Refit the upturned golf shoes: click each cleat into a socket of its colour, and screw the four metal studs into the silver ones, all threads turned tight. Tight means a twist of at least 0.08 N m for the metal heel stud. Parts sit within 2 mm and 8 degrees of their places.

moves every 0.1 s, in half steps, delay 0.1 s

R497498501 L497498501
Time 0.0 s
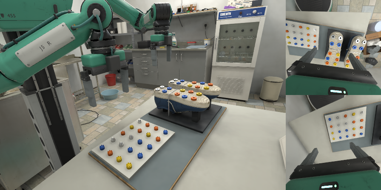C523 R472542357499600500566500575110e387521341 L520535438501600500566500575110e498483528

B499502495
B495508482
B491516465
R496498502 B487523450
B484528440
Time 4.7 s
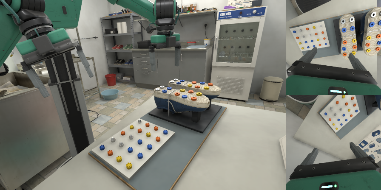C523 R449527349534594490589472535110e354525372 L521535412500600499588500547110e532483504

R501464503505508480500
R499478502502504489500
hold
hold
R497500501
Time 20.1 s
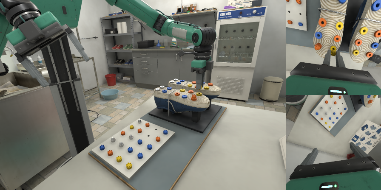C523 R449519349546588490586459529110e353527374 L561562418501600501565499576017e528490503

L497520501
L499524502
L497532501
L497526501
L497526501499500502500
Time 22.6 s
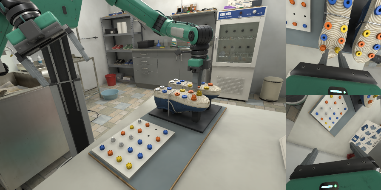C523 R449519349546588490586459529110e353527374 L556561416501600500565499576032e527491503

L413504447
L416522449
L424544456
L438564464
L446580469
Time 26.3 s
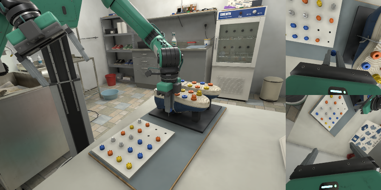C523 R449519349546588490586459529110e353527374 L522577396501600499565500576017e516510487

L550416549
L560438555
L562464559
L555484552
L539494536
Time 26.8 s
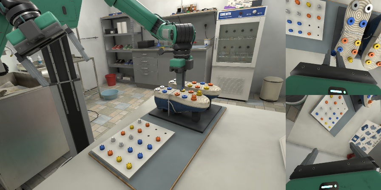C523 R449519349546588490586459529110e353527374 L538558410500600500565500576017e525496501

L521498520
L505500508501500498500
L499498502
hold
hold
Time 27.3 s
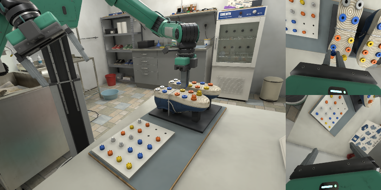C523 R449519349546588490586459529110e353527374 L542557414501600500565499576017e526492504

hold
L497516501
L497534501
L496540500
L496534500
L497526501
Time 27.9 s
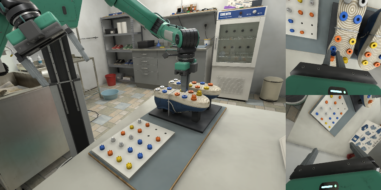C523 R449519349546588490586459529110e353527374 L542563414501600500565499576017e525495504

L499522502
L497524501
L497530501
L497528501
hold
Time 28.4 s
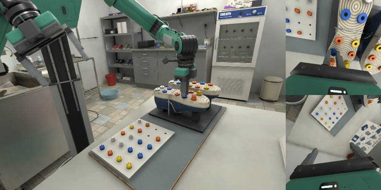C523 R449519349546588490586458530110e353527374 L542569414501600500565499576017e523497503

hold
hold
L497510501
L497496501
L497492501
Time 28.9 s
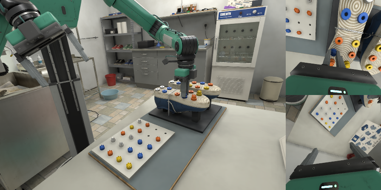C523 R449519349546588490586458529110e353527374 L542569414501600500565499576017e523497502

hold
hold
hold
L497492501500500500515
hold
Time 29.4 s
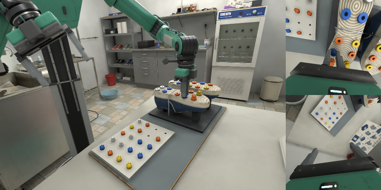C523 R449519349546588490586459529110e353527374 L542569414501600500565499576017e523497503

hold
hold
L497498501
L497488501
L493474500
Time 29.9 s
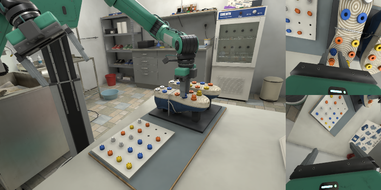C523 R449519349546588490586459529110e353527374 L542568414501600500565499576032e523497503

L481462500
L463458499
L434472493e500500500
L410496490
L402524487
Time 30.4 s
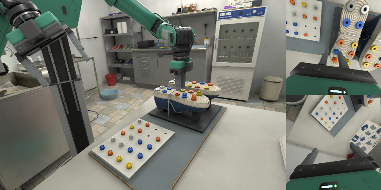C523 R449519349546588490586459529110e353527374 L537561413501600500565499576032e524495504

L410548487
L420566489
L431578490
L435584491
L437582492
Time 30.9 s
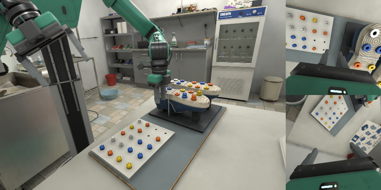C523 R449519349546588490586459529110e353527374 L514572409501600500565500576032e516506501

L441576492
L449564495
L464544497
L478526498
L489512498
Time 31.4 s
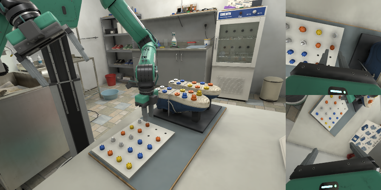C523 R449519349546588490586459529110e353527374 L499593407500600500565500576032e505516497

hold
hold
L497496501
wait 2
L497514501
L497528501
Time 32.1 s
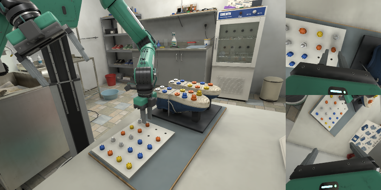C523 R449519349546588490586459529110e353527374 L497595407501600500565500576032e504517496

L497528501
L497520501498500499500
L499510502
L499502502
hold
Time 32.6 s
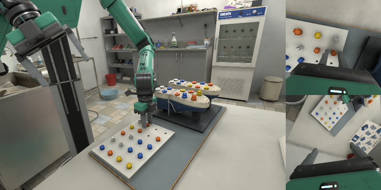C523 R449519349546588490586459529110e353527374 L497601407501600499565500576032e502518496

hold
L498498499500500500468
hold
hold
hold
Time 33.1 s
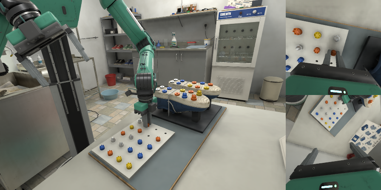C523 R449519349546588490586459529110e353527374 L497601407501600499565500576017e502518495

L497492501
L497480501
L501456503
L509430505
L520412510
L534404516
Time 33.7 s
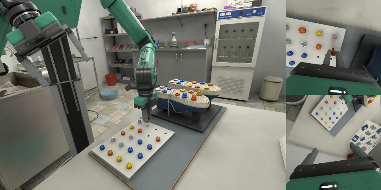C523 R449519349546588490586459529110e353527374 L498595407501600499565500576017e505516497

L542402519
L550400519
L557406521
L564414525
L576434530
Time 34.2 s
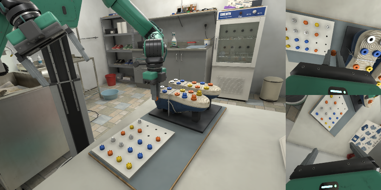C523 R449519349546588490586459529110e353527374 L509569411501600499565500576017e517503504

L590460534
L599482537e532442524
L604492538
L600496536
L589498531
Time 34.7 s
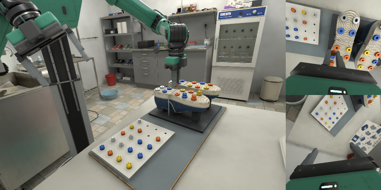C523 R449519349546588490586459529110e353527374 L536557421501600500565500576017e526488512

L570498527
L547498519
L523498512
hold
hold
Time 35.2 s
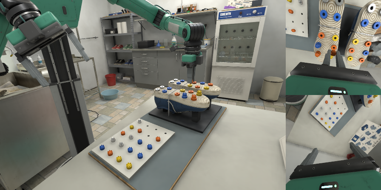C523 R449519349546588490586459529110e353527374 L553558427501600500565500576017e528482514

hold
L497498501
L497500501
L498516499
L498534499
L498538499
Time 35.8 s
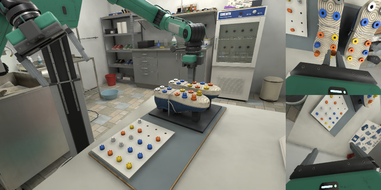C523 R449519349546588490586459529110e353527374 L553559427501600500565500576017e528483514

L497534501
L497526501
L497522501
L497524501
L497530501
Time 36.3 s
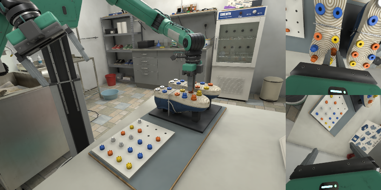C523 R449519349546588490586459529110e353527374 L553568427501600500565499576017e526488512

R500500500 L497528501
hold
L497528501
hold
L497522501
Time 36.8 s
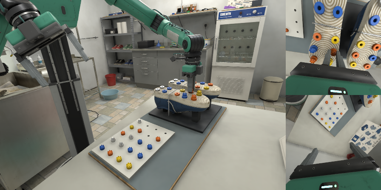C523 R449519349546588490586458529110e353527374 L553569427502600500565499576018e525489511

L497508501
L497496501
L497492501
hold
hold
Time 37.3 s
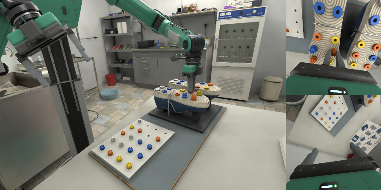C523 R450520349546588490586459529110e353527374 L554569427501600500565499576017e526488512

L497492501500500500500
L497492501500500500515
hold
hold
hold
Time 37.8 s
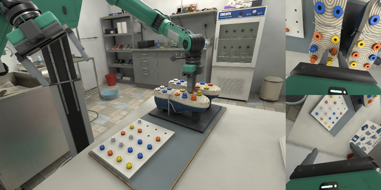C523 R450519349546588490586459529110e353527374 L554568426501600500565499576031e526488512

L497498501
L497486501
L494472499
L483462490
L466460472
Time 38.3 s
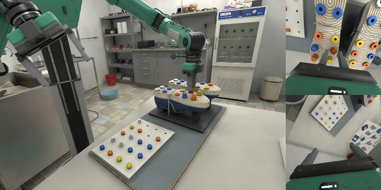C523 R450519349546588490586459529110e353527374 L553565426501600500565499576032e526486512

L445472448
L428488430
L419500422
L420510423
L424530428
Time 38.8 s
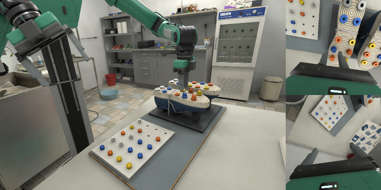C523 R449519349546588490586459529110e353527374 L539560412501600500565499576032e525494503

L432550435
L436566440
L439576442
L442580446
L444578447
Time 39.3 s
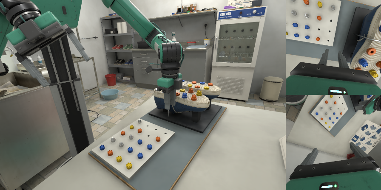C523 R449519349546588490586459529110e353527374 L521575394501600500565500576032e516510486

L447572449
L453564455
L465546469
L478526482
L491510492
